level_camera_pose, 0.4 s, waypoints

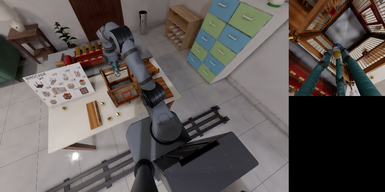R -236 640 614, 0 100 0, 44 0 -90, 34. Base. Camera 874, 0 87 49, 100 0 0
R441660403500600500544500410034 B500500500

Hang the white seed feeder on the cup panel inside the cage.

R441662403499600500545500410029
